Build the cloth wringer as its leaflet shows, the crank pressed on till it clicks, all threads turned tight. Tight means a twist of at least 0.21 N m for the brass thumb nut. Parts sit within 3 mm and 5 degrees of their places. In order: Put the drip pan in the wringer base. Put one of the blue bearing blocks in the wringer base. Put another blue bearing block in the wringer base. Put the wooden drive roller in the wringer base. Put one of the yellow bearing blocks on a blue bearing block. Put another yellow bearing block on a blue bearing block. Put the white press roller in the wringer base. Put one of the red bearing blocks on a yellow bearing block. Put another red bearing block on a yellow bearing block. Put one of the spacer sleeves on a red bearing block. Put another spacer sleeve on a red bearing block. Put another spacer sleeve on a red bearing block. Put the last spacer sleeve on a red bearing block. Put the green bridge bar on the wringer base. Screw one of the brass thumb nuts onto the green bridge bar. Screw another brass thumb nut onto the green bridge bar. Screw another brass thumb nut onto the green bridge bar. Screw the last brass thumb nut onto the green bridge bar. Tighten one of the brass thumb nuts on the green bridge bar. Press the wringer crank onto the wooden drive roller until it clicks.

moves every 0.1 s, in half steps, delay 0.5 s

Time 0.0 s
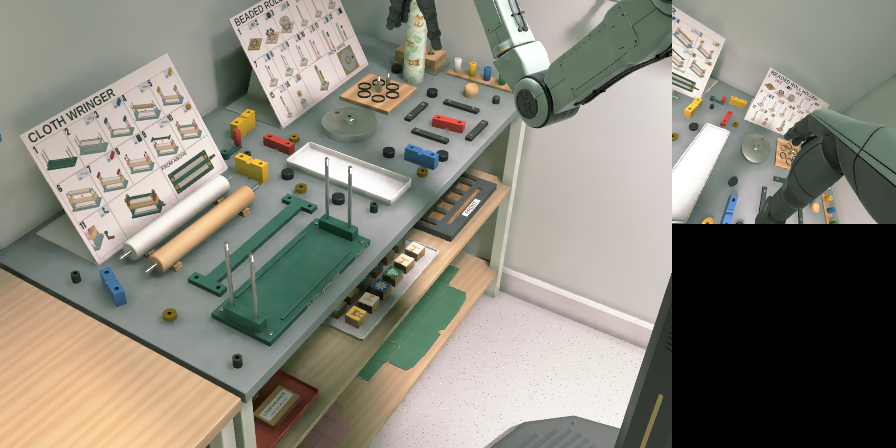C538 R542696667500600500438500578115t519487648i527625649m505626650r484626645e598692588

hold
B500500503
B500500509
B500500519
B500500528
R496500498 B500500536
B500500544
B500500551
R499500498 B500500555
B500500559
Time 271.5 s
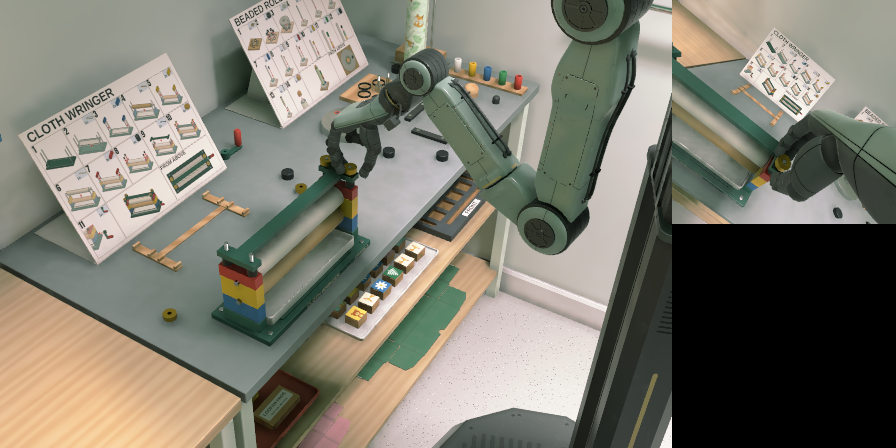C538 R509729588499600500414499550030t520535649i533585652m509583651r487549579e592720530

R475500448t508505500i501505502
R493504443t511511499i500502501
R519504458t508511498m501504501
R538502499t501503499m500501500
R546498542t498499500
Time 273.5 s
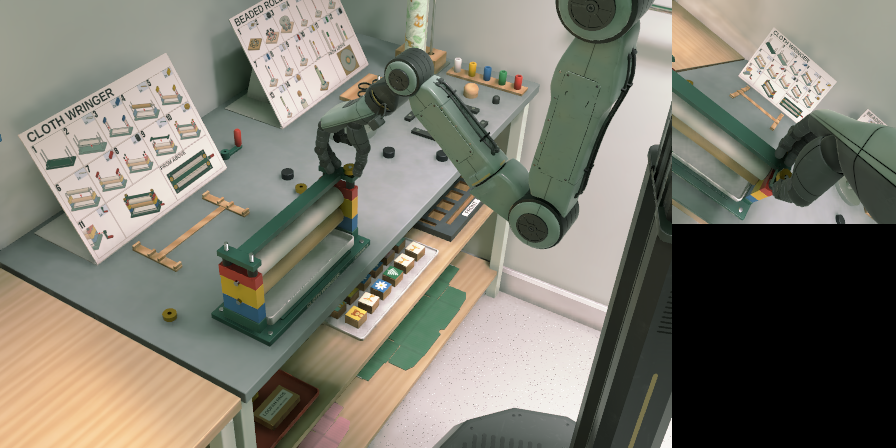C538 R502729584500600500414500551027t517531649i531578650m508577649r487549579e590720532

Ri495486497m500495498
Ri497491498m500501500
R499500496i499499499
R490502498i501502501m500502501
R465500508
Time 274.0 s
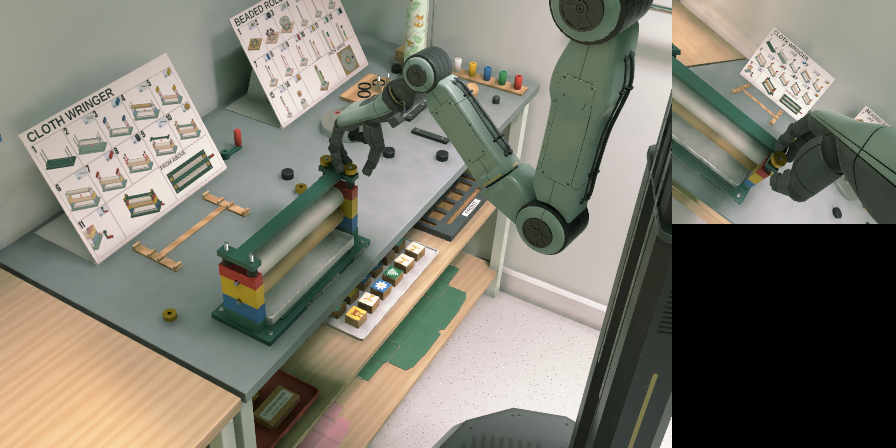C538 R511730590499600500413500550030t520535649i535589652m508580651r487549579e592720530

R443500514
R446500495i500501500
R461500470
R469500453
R474502444t510503500i502509502
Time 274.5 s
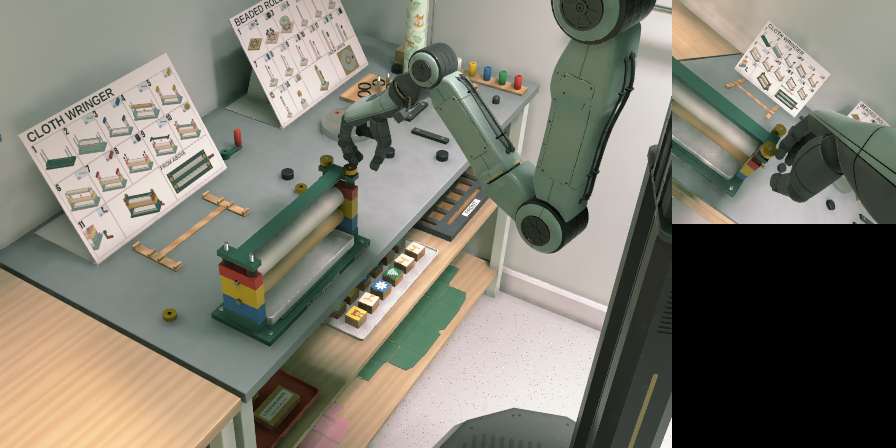C538 R513730593500600500414500551023t520535649i530576649m508577649r487549579e592720531

R496504433t516505501i501507502m501503502
R522510439t519508502i500501501m501504502
R526512497t513505500i500498500m501501500
R517504551498496501500t502500500
R510502552497470500500t499498500i500499499
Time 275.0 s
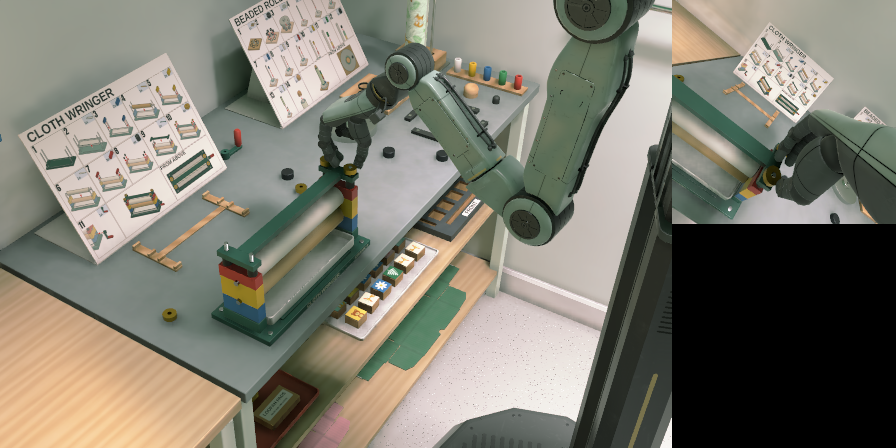C538 R503729591500600501414500552024t506531648i530574649m507575648r487549579e587719535

R505502525499442498500t497498500m499498499
R502504509500438500500t497499500
R500502500500464500500t498501500m499502501
R499502498499488498500
R499502498m500504502
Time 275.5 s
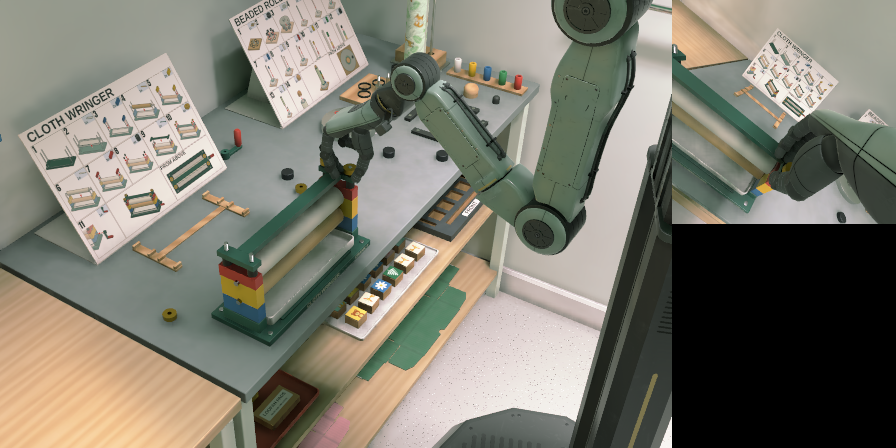C538 R505730585500600500413500549023t523536649i531578650m509579650r487549579e591720531

hold
Rt500503500i500498500m501501501
Rt500506500i500496500m501497501
Rt500501500
Ri500496500m500501500
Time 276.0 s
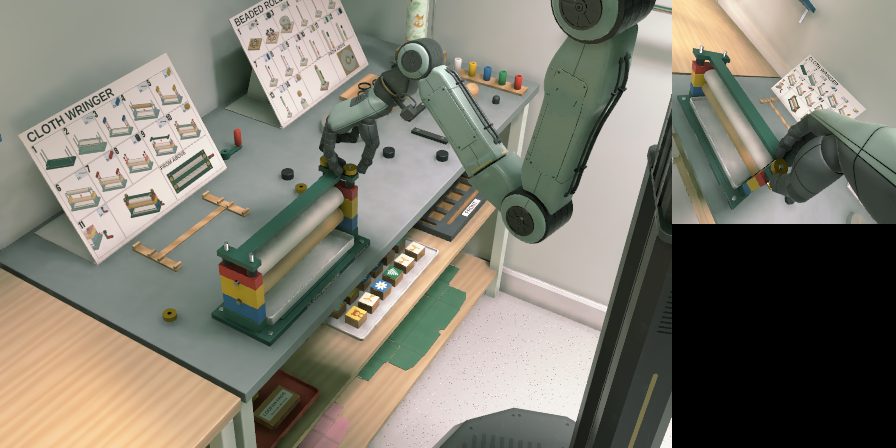C538 R506730588500600500401500514023t519534649i531578650m507575649r487549579e587719537

Rt501506499i500499500m500498499
Rt502520494i499494498m499493497r500500498
Rt504532489i498488496m499487495r500500496
Rt504538485i497485494m499484493
R497500500500506500500i497485494r500500497
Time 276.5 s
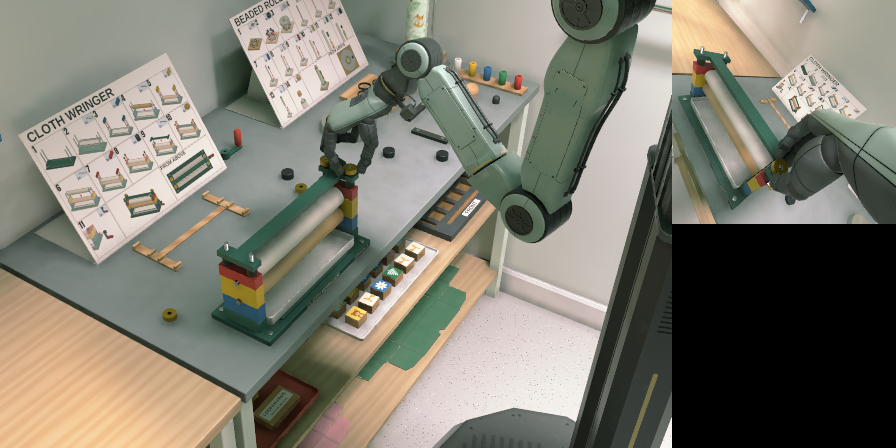C538 R506730588500600500401500514021t519534649i531575650m508574650r487549579e586719537

R497500500500528500500r500500497
R498500501500548500500r500500497
R498500501502554499500t506536485r500501497
R498500501502556499500t509536485r500501497
R500500503500558500500
R500500506501558502500t514535486m499482491r500501497
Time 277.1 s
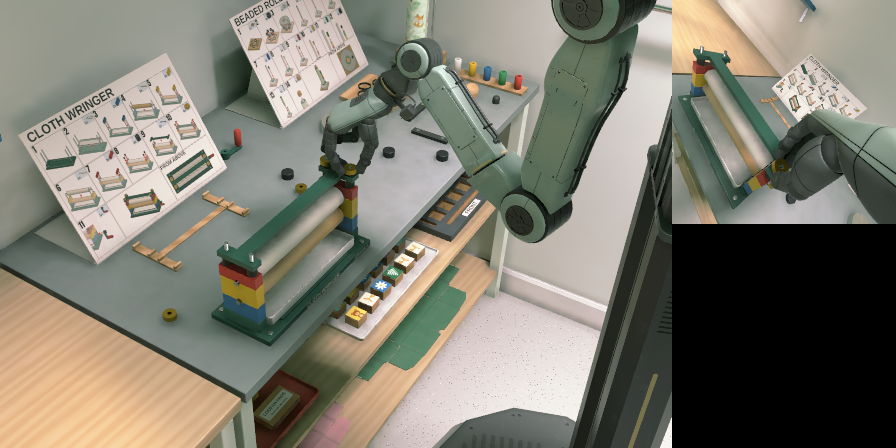C538 R506730588500600499401500516016t519537649i531573649m508572649r487549575e587719537

R501500504502558499500t517535486m499481491
R501500504502556499500
R500500503500556500500t519535486r500501499
R497498500500550500500
R496498498502528499500t520534487i497485495m499486494
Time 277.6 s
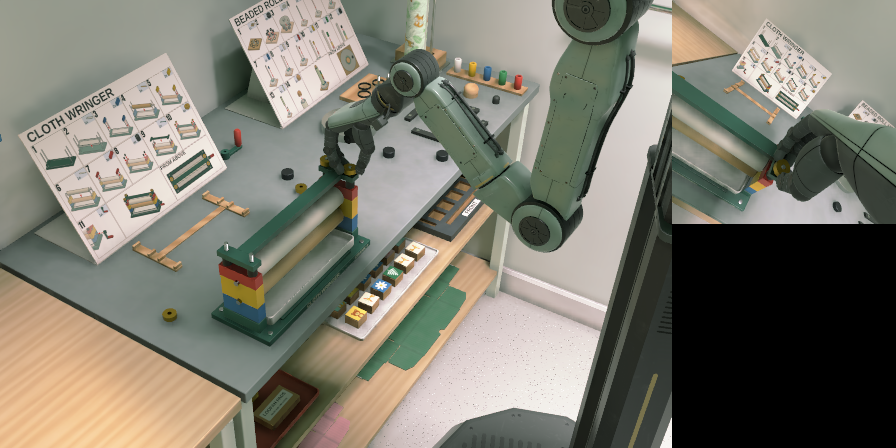C538 R506730587500600499420501561015t510539648i531571649m508574650r487550570e591720531

Rt522534486
R497498500t524534486i496485494m499486493
R497500500499502498500
Rt525534486m499485493
hold
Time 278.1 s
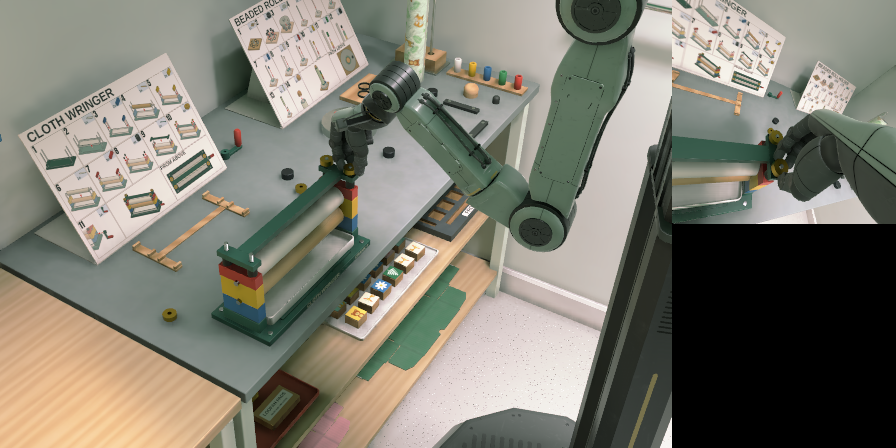C538 R506730588500600499461500592012t508540647i532572649m508570648r487552568e588719532

R500500500500500500500t527534485i496484494
hold
R497500500
Rt526535485i495482493
hold
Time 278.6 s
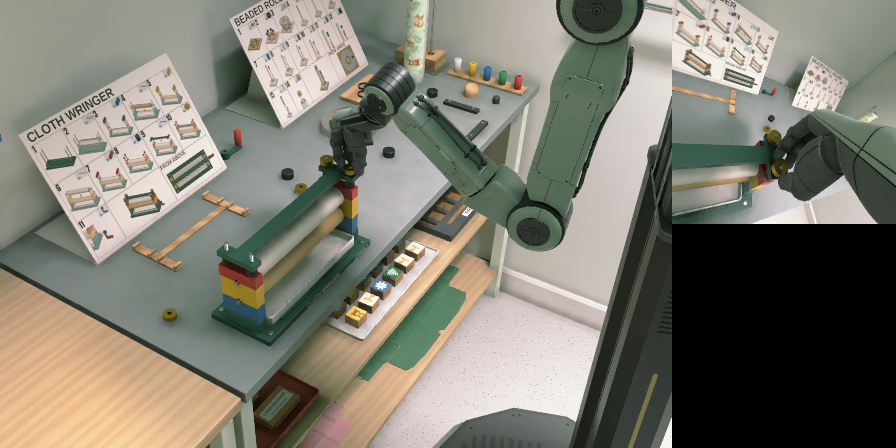C538 R506730588500600500464500593011t508541647i532572649m508570649r487552568e587719532

Rm499488494
Rt514524492i497487495m499492496
Rt504506499i500497499m500498499
Rt499500500i501500500m500501500
Rt500500499
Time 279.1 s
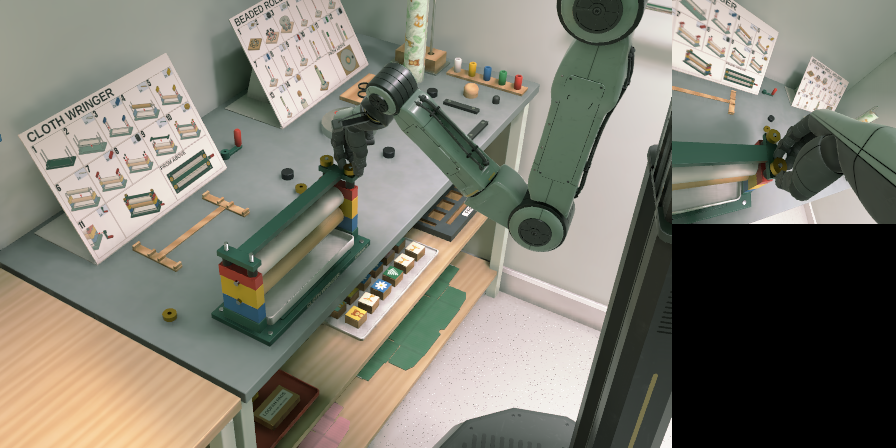C538 R507730588500600500463500593012t513540648i532574650m508569648r487552568e588719532

Rt501500500i500501500m500501500
Rt502500500i500502500m501501500
Rt502498500i500505500m501504500
Rt505493500i499509500m501510500r500498504
Rt507491500i499512500m500514501r500499506
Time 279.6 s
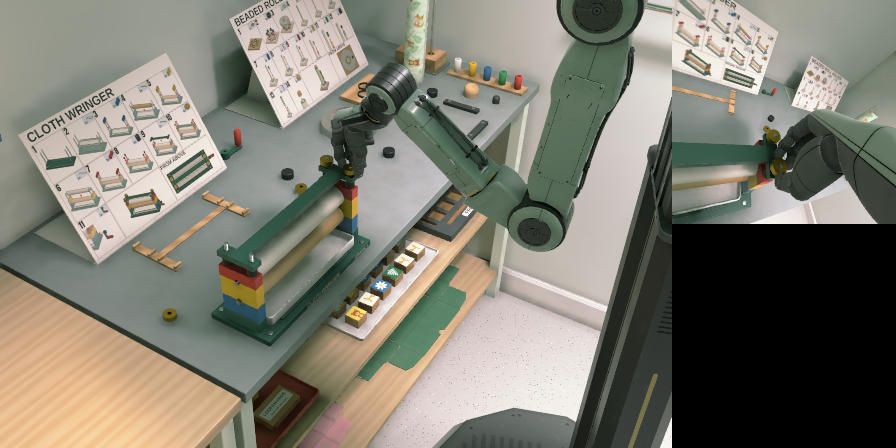C538 R507730588500600500464500593015t513538648i532575650m508569648r487552568e587719532

Rt508493500i499508500m500511501r500499506
Rt503498500m500504501r500499506
Rt500502501m500499501r500499505
Rr500499504
Ri500499500r500499503
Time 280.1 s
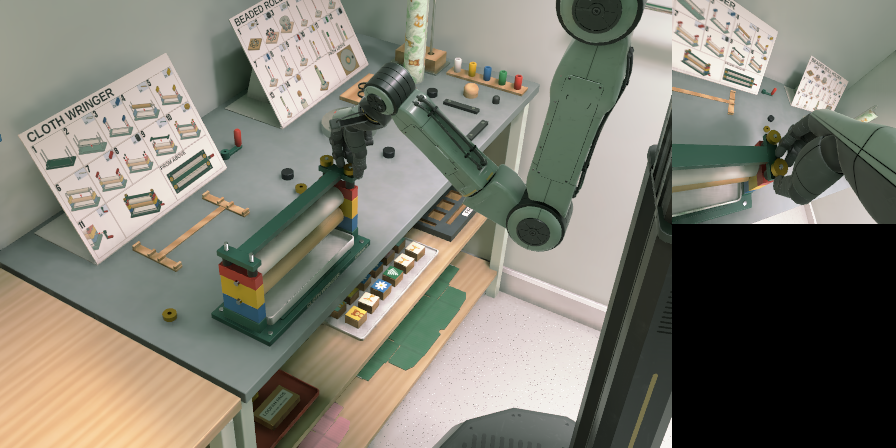C538 R506730588500600500464500593028t515532648i531582650m509577648r487550570e587719532

Rt500501500i500498501
hold
Ri500498501
Ri500498500
hold
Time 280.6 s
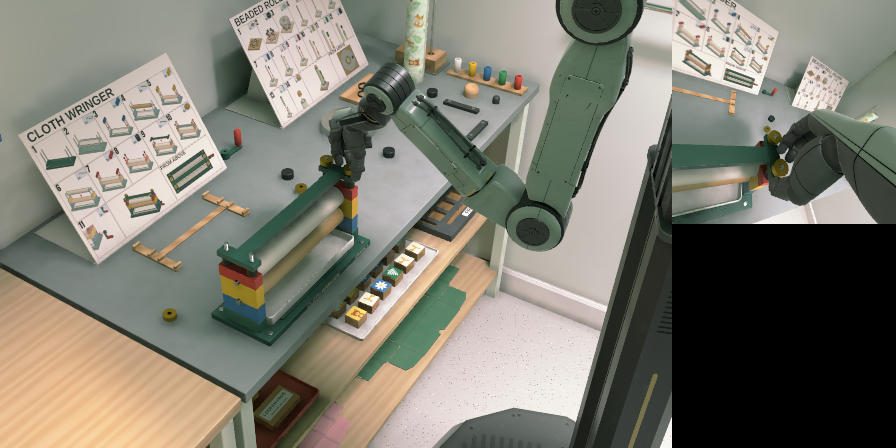C538 R506730588500600500464500593036t519530649i531587649m509583650r487549579e587719532

hold
R498480501499496498500t500498500i500500499m500502500
R494456505499488498500t500496500i500502500m500503500
R485446520498478501500i500503500
R478450536498470501500i500501500
R472472550500466500500i500499500
R466498560500466500500
R463518565500466500500i500499500
R460532570501466502500
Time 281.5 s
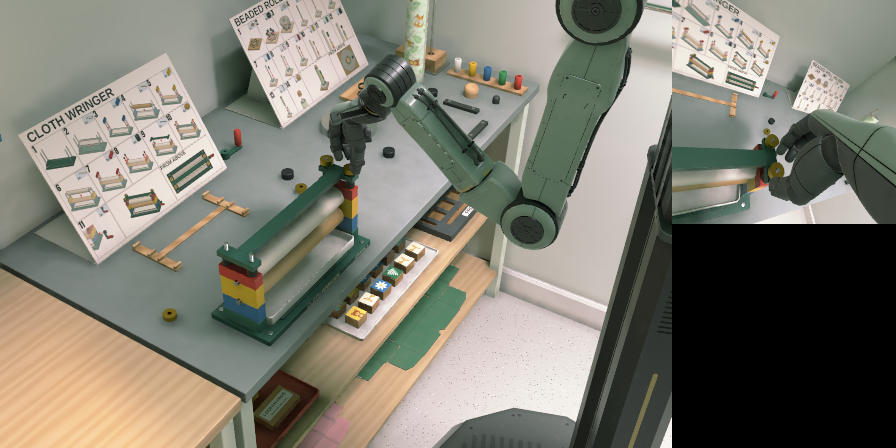C538 R505725589501600500460500592038t519528649i531586650m509584650r487548580e584719534

R458544572501468502500
R458552572501468502500
R460560570500468503500
R462566566500468503500
R463570562501468502500
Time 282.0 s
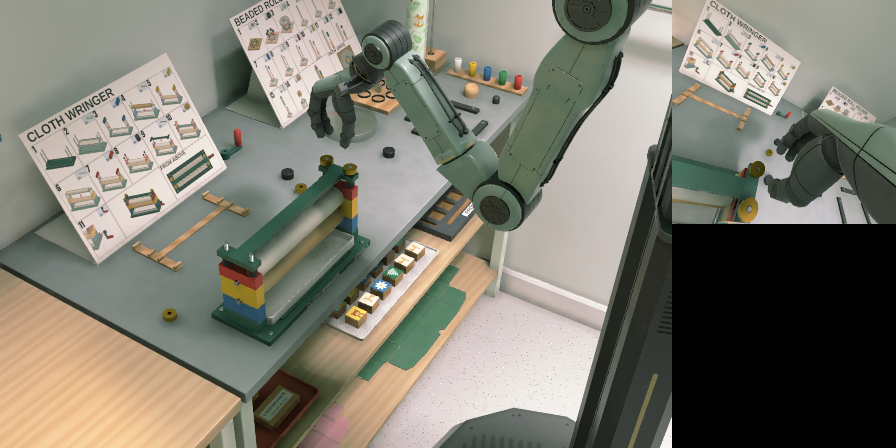C538 R497720603501600499433501574040t519527649i531586650m509586650r487548580e574717544

R465576555503468503500
R473584546503470503500
R481586534501472502500
R488576520501478502500
R494558508501486502500
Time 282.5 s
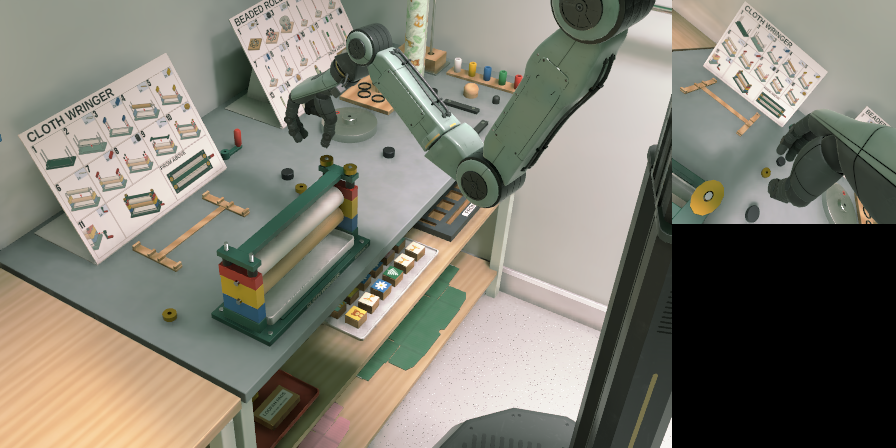C538 R486735622501600499413502549040t519526649i531586650m509586650r487548580e568713556

R499532498501492502500
R500510497
hold
hold
hold
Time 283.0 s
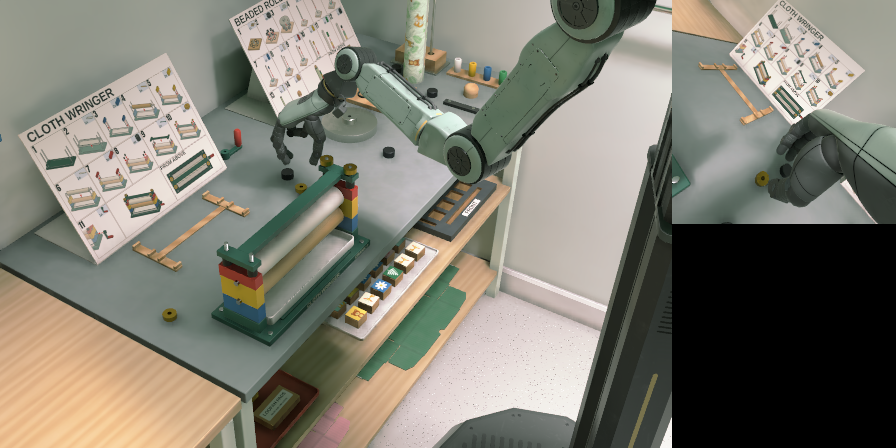C538 R479757634501600499403501523040t519526649i531586650m509586650r487548580e564708566

hold
hold
R499500498
hold
hold
hold
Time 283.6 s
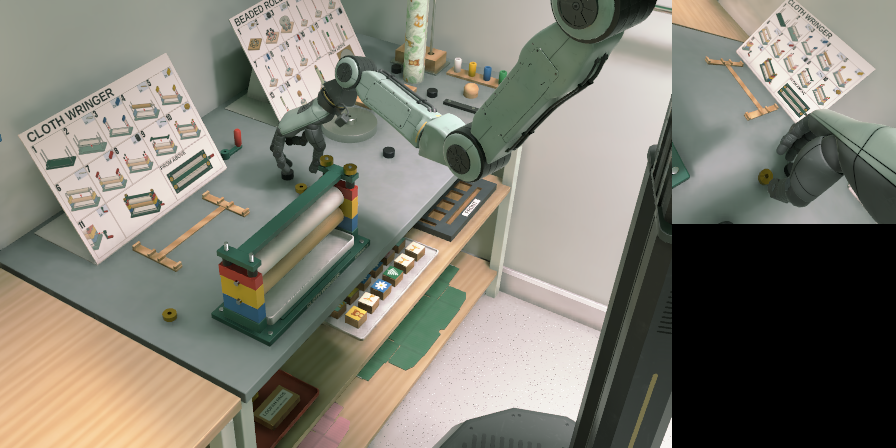C538 R479761634501600500402501520040t519526649i531586650m509586650r487548580e564707566

R501520502
R503540500
R503548500
R501546502
R500538500
R500528500
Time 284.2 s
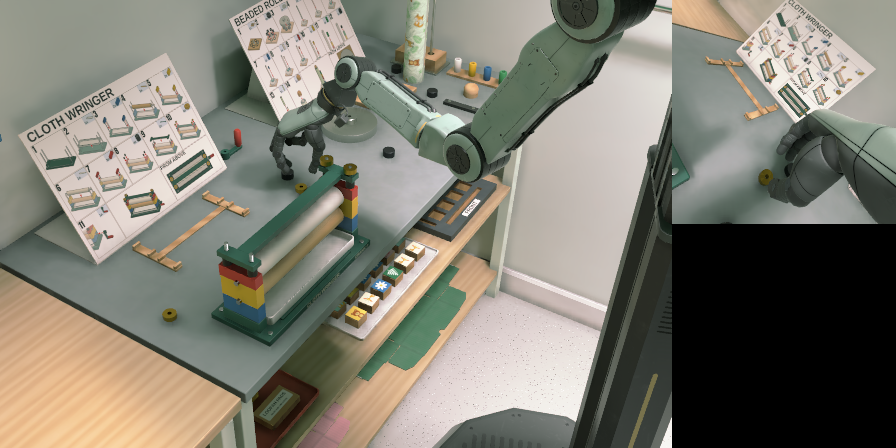C538 R479761634500600500402500520040t519526649i531586650m509586650r487548580e564707566

R500514500
hold
hold
hold
hold
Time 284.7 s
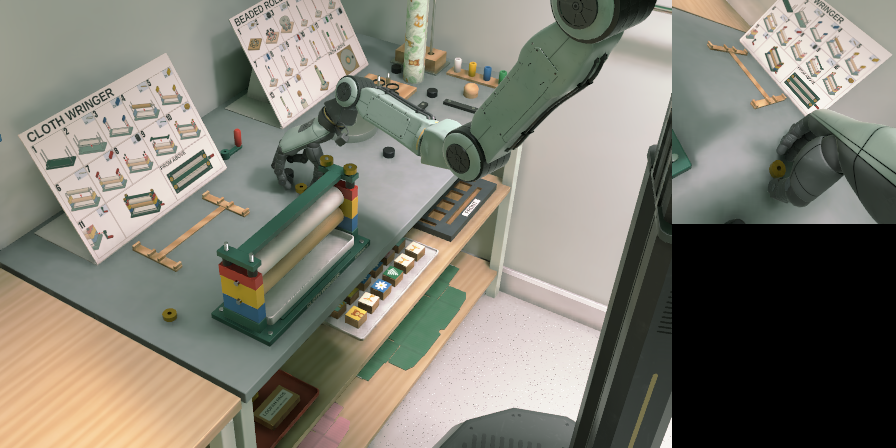C538 R479773634501600500402501520040t519526649i531586650m509586650r487548580e563707567

Rt500504500i500496500m500496500
Rt500506500i500494500m500494500
Rm500494500
Rt500505500i500494500m500494500
Rt500505500i500494500m500494500
Rt500505500i500494500m500494500
Rt500505500i500494500m500494500
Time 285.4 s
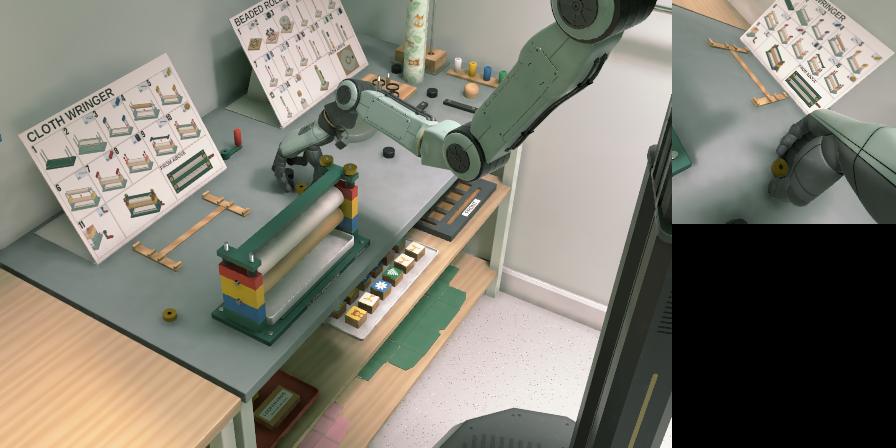C538 R479774634501600500402501520036t519528649i531584650m509583650r487548580e563707567

Rt500500499i500499499m500494499
Rt501505499i500497499m499498499r500500499
Rt501510497i499496498m499498498r500500497
Rt501512497m500498498r500500496
Rt500509498i499496499r500500496
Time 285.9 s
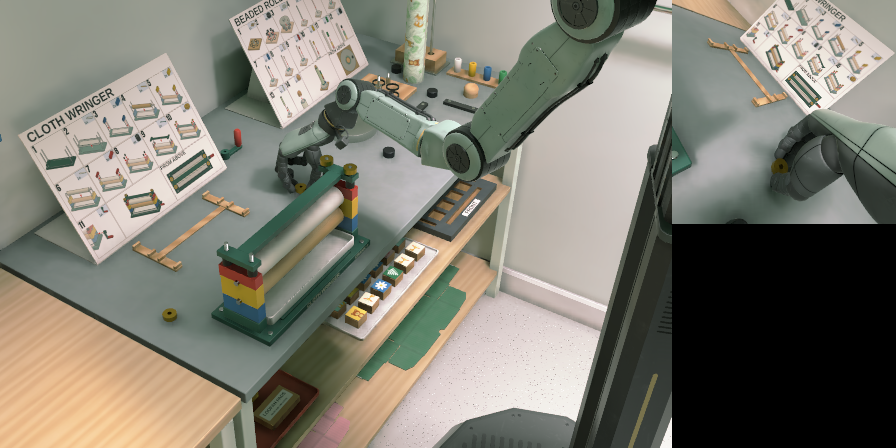C538 R479774634501600500402501520021t519535649i531576651m509574651r487548580e563707567

Ri499495499r500500496
Rr500500497
Rt501508498r500500497
Rt501509498m499496499r500501497
Rr500501497
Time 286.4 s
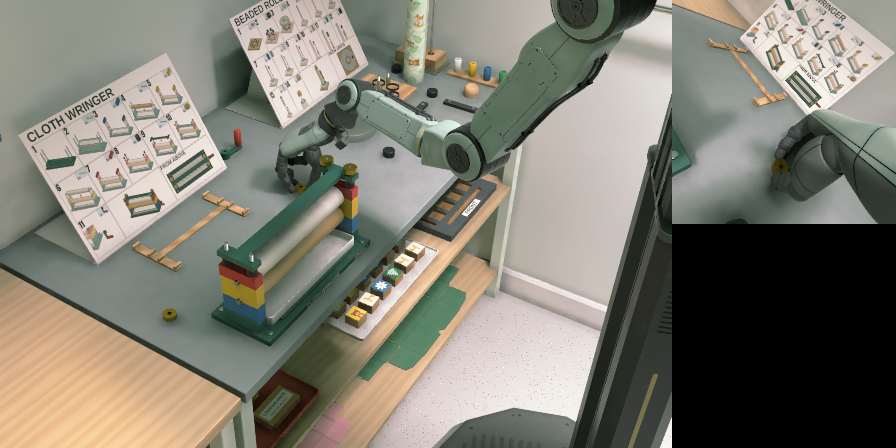C538 R479774634501600500402501520019t520536649i531575650m508573650r487548576e563707567

R499488496r500501497
R499466493498502501500i499494498m500496498
R495444481r500501498
R488428461500504500500t501510497r500502499
R484426440502506499500t501511497
